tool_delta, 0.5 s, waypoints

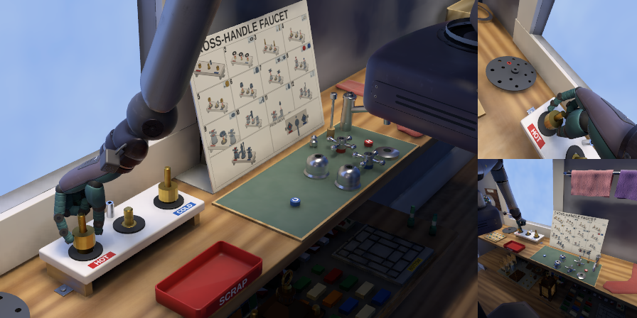R -241 645 968, -3 100 -9, -98 0 22, 8, tips -5 31 124, 33 62 125, 6 44 69, -10 42 62, -22 40 55. Base. Camera 734, 1 47 88, 100 -1 0

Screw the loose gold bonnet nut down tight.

R500500500500500500492t513505499i491494497m500500500r500500500l500500500 B500500500
